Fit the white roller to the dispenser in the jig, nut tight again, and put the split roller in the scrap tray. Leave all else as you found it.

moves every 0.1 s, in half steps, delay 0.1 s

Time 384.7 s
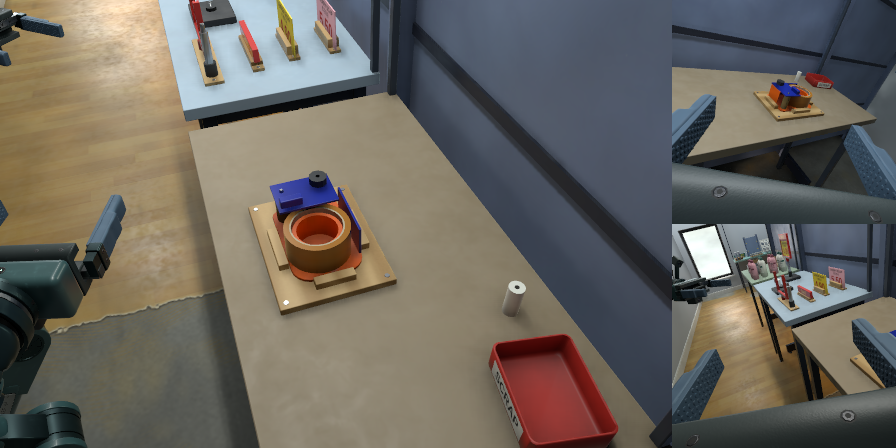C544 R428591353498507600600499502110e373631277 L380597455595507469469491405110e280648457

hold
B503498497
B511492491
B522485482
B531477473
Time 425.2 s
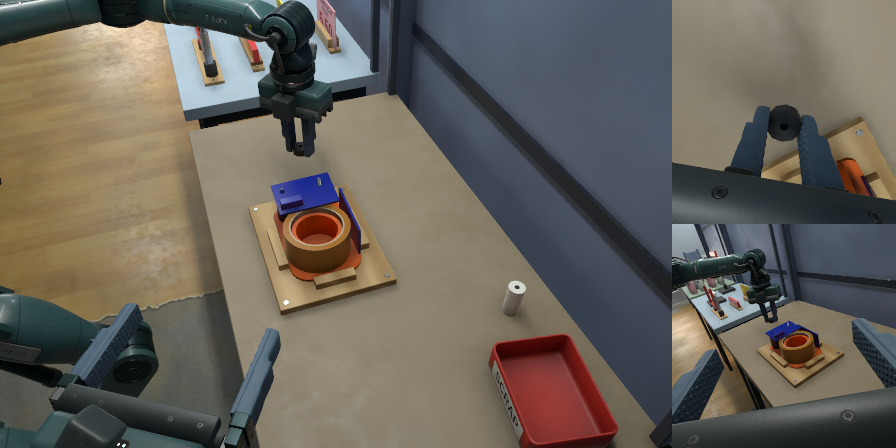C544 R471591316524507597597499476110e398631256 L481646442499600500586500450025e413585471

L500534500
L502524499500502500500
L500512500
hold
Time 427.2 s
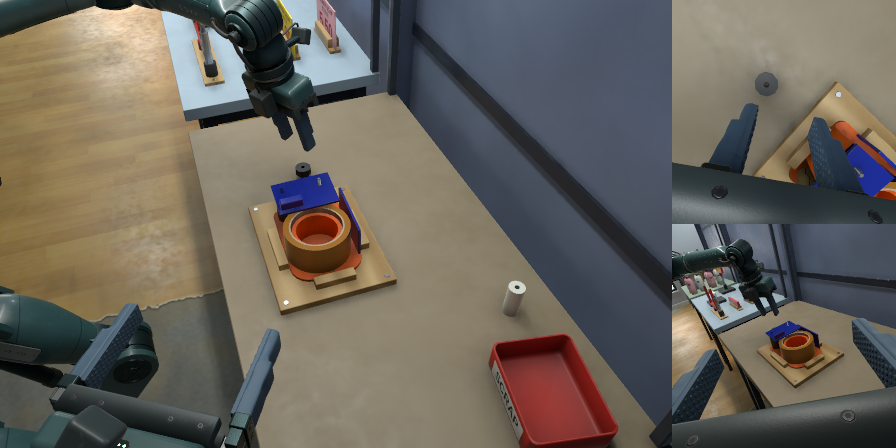C544 R471591316524507597597499476110e399631256 L481633435521597512569494428044e411577474

L498468456518522477500
L496480448515522479500
L495490441515522479500
L492496435517522479500
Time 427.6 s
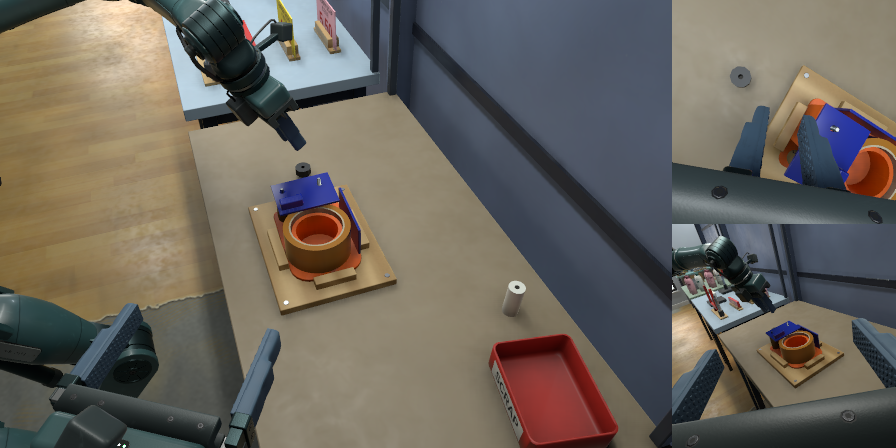C544 R471591316524507597597499476110e399631256 L481627425539590519555493417026e411573473

L494500429518522477500
L494502429516522477500
L493504433515522479500
L493502443514518483500
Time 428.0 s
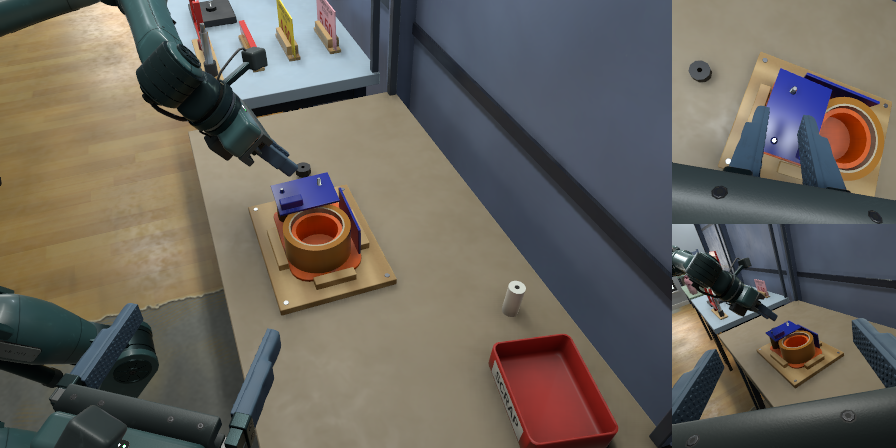C544 R471591316524507597597499476110e399631256 L479627409557579521539496408026e416573467

L494502455511514486500e520496468
L498500475e510492484
L500500492500504498500
hold
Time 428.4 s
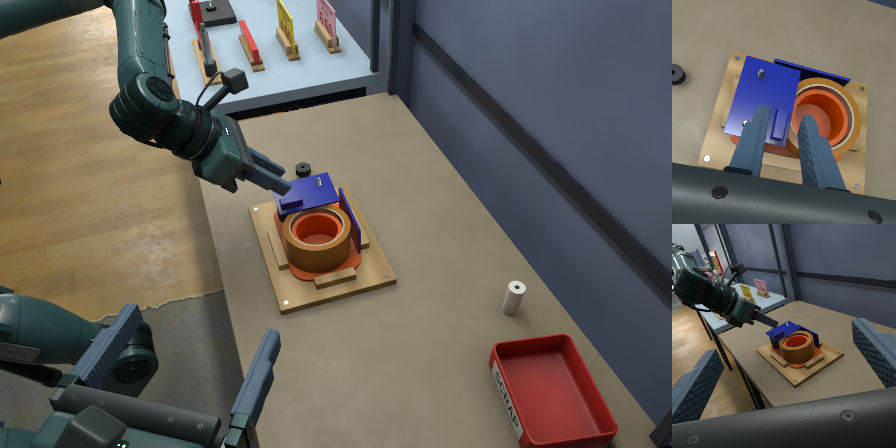C544 R471591316524507597597499476110e398631256 L478627401565573521530500405026e421572461

L500500502500500500500
L502502500
L512514503500502500500
L519524504500504500500
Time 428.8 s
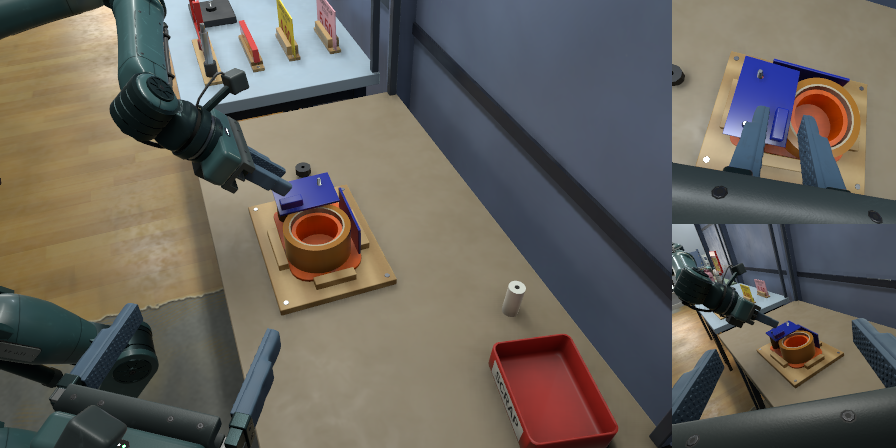C544 R471591316524507597597499476110e398631256 L479627401566573520529500404026e420572461

L515528506502504500500
L508526502
L504524501
L502522500
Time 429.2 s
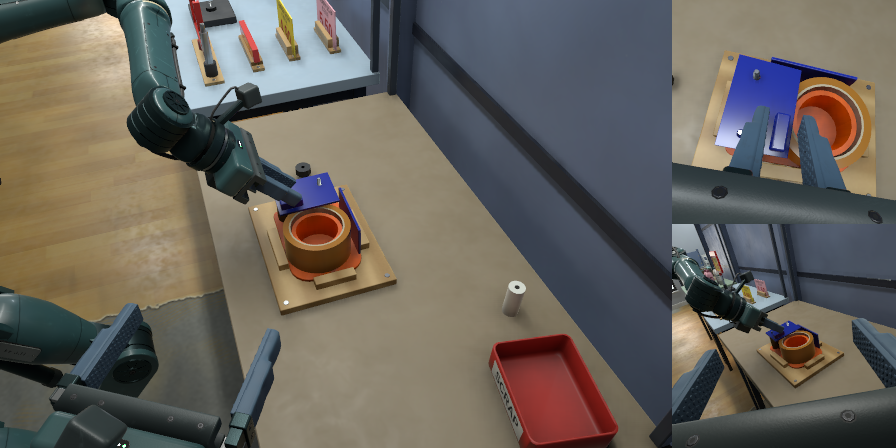C544 R471591316524507597597499476110e398631256 L481633402566573519527501404026e421575461

L500516500
hold
hold
L500498500500500500474
hold
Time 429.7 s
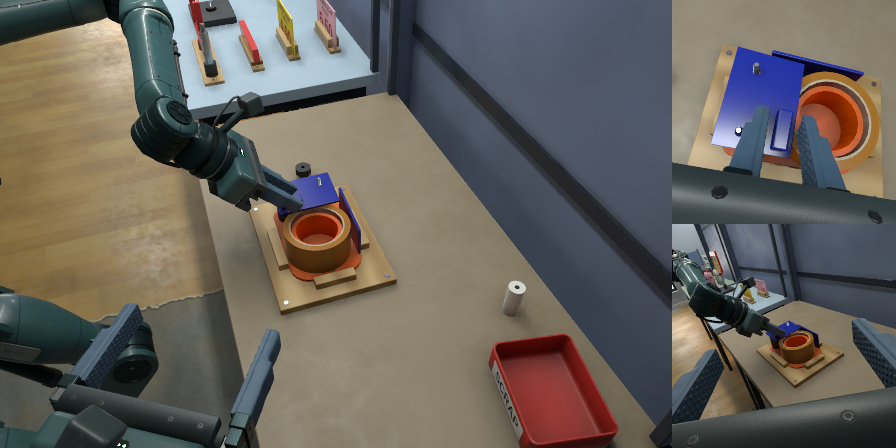C544 R471591316524507597597499476110e398631256 L481636402566573519527500404026e421577461

hold
hold
hold
hold
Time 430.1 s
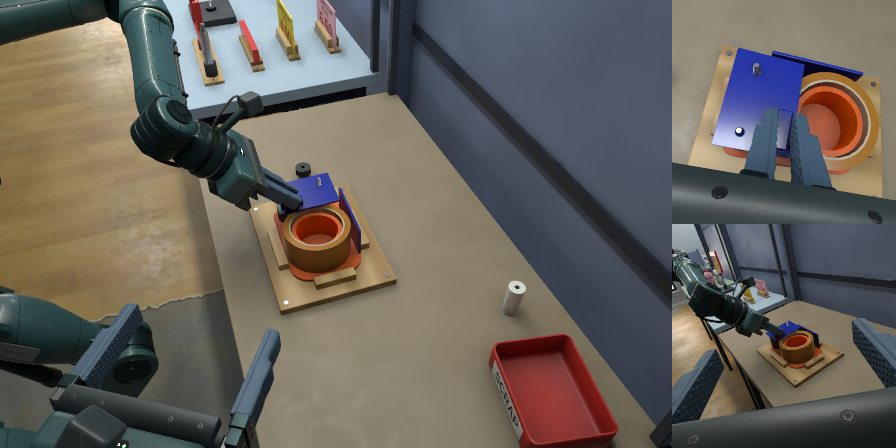C544 R471591316524507597597499476110e398631256 L481636402566573519527500404012e421577461

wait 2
R507506524498500510460 L500484500
R515512553496498519460 L500466502
R517516576494496527460 L498458510
R518518590490496533460 L493460523
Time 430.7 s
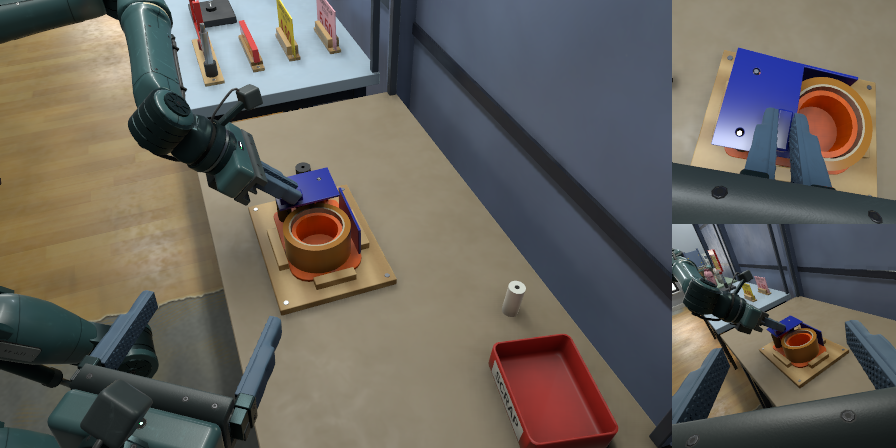C544 R473592324521512597597508478091e403627253 L481631402566573519527500404012e420574462

R514516598488498532460 L487472557498500500500e464476549
R509512594485498527467 L482488586498498501500
R503510587487500522500 L479494602498498501500
R501508576487500520500 L478494604
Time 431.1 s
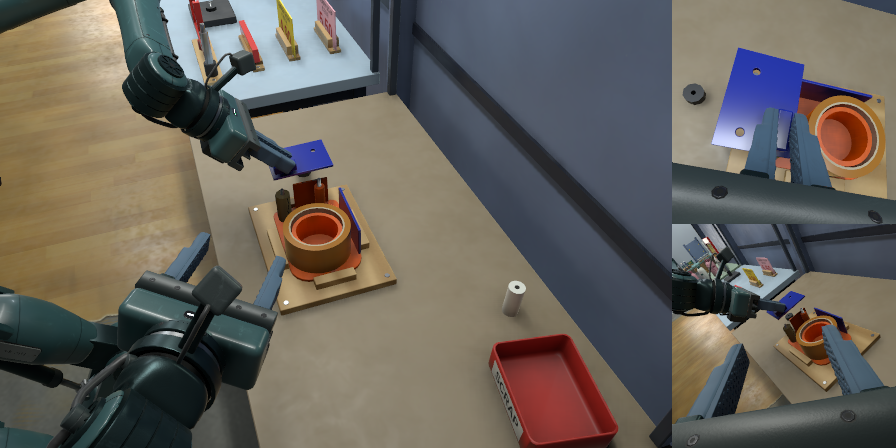C544 R476595342515524596594526478059e414616249 L479626414566573519528500404012e413571471

R499508566486500515500 L478494604498498500500e418498569
R499506557487502513500 L479494602498498501500e416496561
R496506563485504513500 L479494600e417498551
R494508570483504512500 L481496592500498502500e420500543
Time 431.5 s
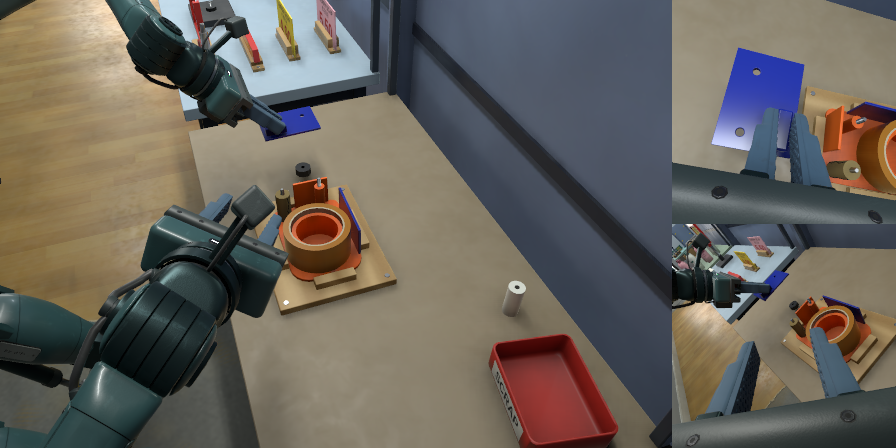C544 R475597357512535593590536475044e427604250 L474625436565574518529498404012e395571487

R492508580479504512500 L483496572e440502527
R488512586475506511500 L489496549500498500500e457502519
R488518589473512508500 L497498524e477502511
R485526591470516503500 L500500508e496500501
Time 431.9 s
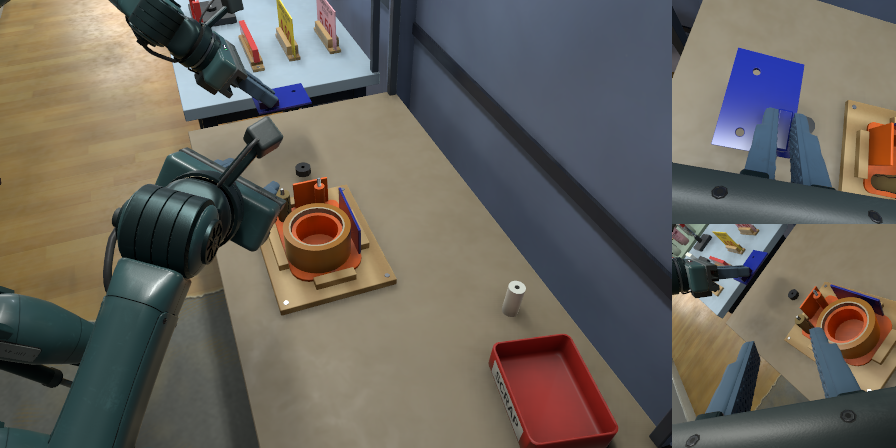C544 R473600375511551585586538466044e445607265 L470624452564574518530498405012e381571494

R488534586470518497500
R492542578471520493500
R497550567474524488500
R502560556479524483500
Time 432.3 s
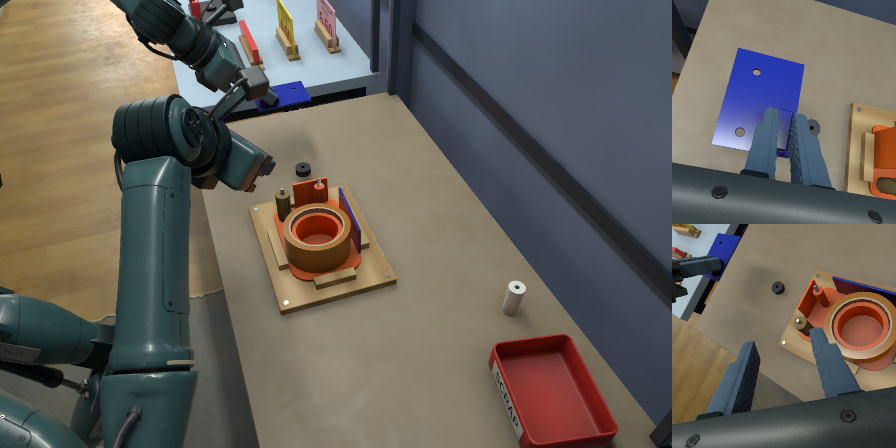C544 R470609396524570567580525445044e461606295 L470624453564574519530498405012e380571494

R510568545484524480500
R516572539487522476500
R516562528491518477500
R512546517494514482500
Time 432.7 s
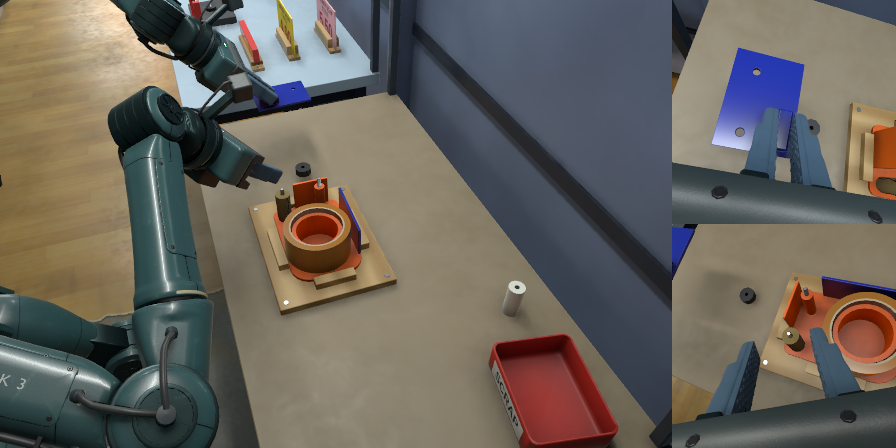C544 R472622404544572554572507431044e461610306 L470624453564574519530498405012e380571494

R507526506
hold
R502500500
hold
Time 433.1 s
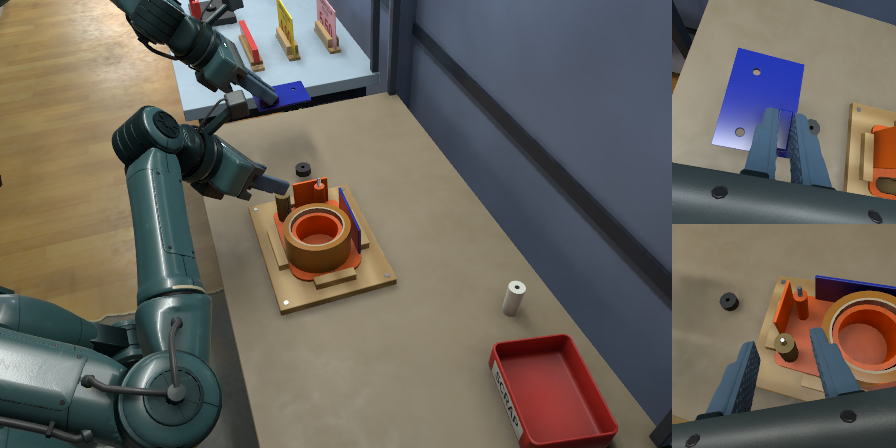C544 R474628407553569549568500427044e460613310 L470624453564574519530498405012e380571494

hold
hold
R501516504500500500492
R504534509
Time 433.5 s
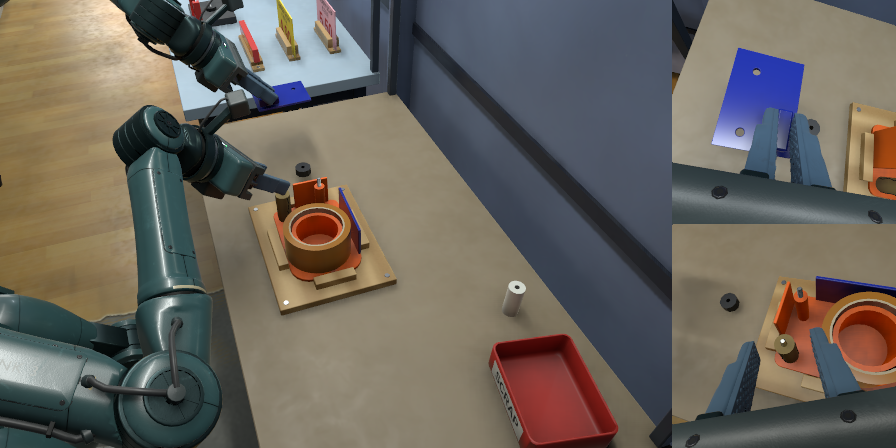C544 R474629407553569549568500427044e460613310 L470624453564574519530498405012e380571494

R506538510500500502500
R504534509
R504532507
R506530508
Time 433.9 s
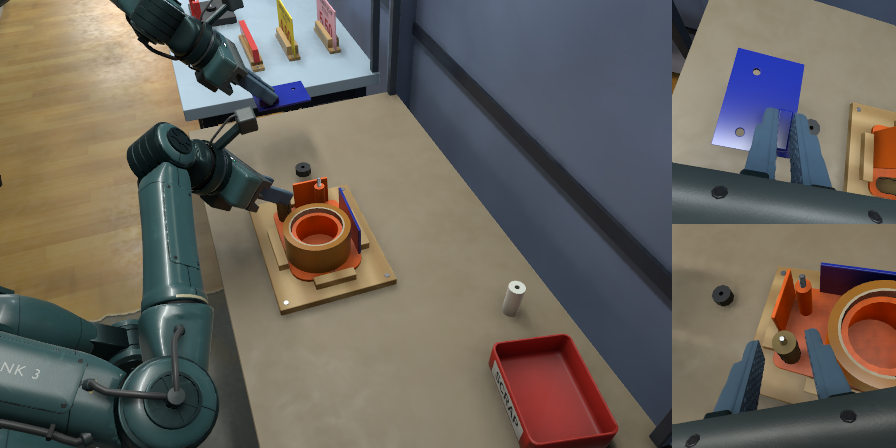C544 R475637409552570549568501427036e458616310 L470624453564574519530498405012e380571494

R507530506
R505526505
R503514503
R502504500
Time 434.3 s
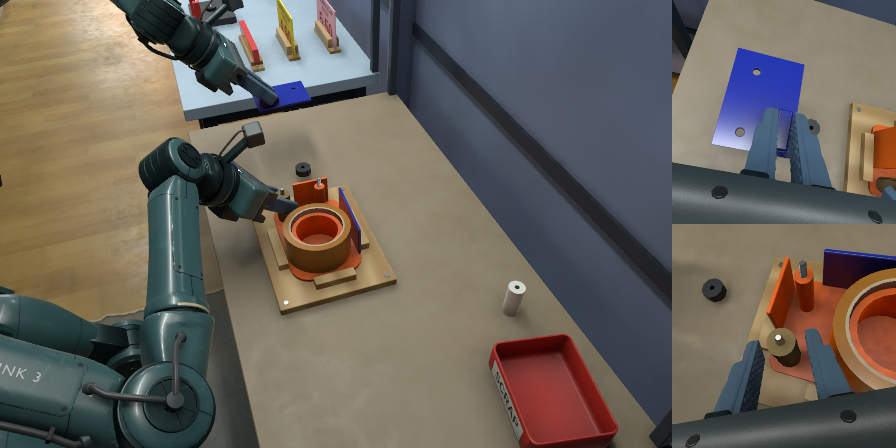C544 R476642410552570549568501427036e457618310 L470624453564574519530498405012e380571494

hold
R500500500498500500464
R500500500
R500500500500500500500
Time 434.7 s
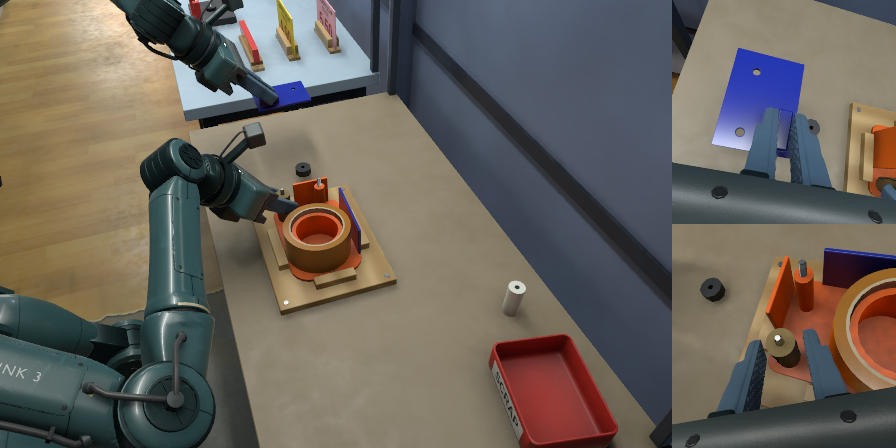C544 R476643410552570548568500427028e457618310 L470624453564574519530498405012e380571494

hold
hold
hold
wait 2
R500480500
